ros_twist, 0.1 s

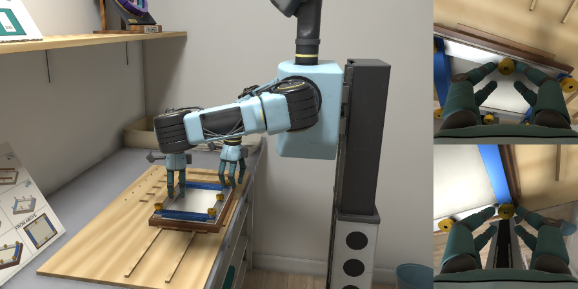R 273 -114 893, 0 0 -100, -27 -96 0, 31, tips 19 -24 131, 19 23 131, -19 23 131, -19 -23 131. L 433 -10 887, 0 0 -100, 27 -96 0, 32, tips 19 24 131, 19 -24 131, -19 -23 131, -19 23 131. Base. Camera 56 1143 1403, 20 -94 -29, -98 -21 0

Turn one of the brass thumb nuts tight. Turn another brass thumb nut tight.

right_twist: {linear: {x: 0.009, y: -0.036, z: -0.003}, angular: {x: 0.00, y: 0.00, z: 2.12}}
right_gripper: {position: 0.031}
right_thumb: {thumb_x: 0.000, thumb_y: 0.000, thumb_z: 0.000}
right_index: {index_x: 0.000, index_y: 0.000, index_z: 0.000}
right_middle: {middle_x: 0.000, middle_y: 0.000, middle_z: 0.000}
right_ring: {ring_x: 0.000, ring_y: 0.000, ring_z: 0.000}
left_twist: {linear: {x: 0.030, y: -0.027, z: 0.000}, angular: {x: 0.01, y: -0.03, z: 2.08}}
left_gripper: {position: 0.032}
left_thumb: {thumb_x: 0.000, thumb_y: 0.000, thumb_z: 0.000}
left_index: {index_x: 0.000, index_y: 0.000, index_z: 0.000}
left_middle: {middle_x: 0.000, middle_y: 0.000, middle_z: 0.000}
left_ring: {ring_x: 0.000, ring_y: 0.000, ring_z: 0.000}
cmd_vel: {linear: {x: 0.000, y: 0.000}, angular: {z: 0.00}}
